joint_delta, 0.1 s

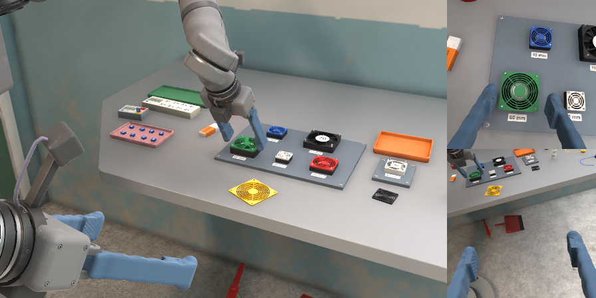R joints 37 65 -27 103 -92 79 -68, 546 -272 192, 31 75 -58, 93 -37 1, 124. L joints 107 31 -131 102 -131 97 115, 547 296 50, 15 50 -85, 96 -29 -1, 69. Camera 747 -659 537, -22 86 -47, 97 24 -1

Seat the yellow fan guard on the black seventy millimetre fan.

R500500500499500500499500 L506471531490522484447491
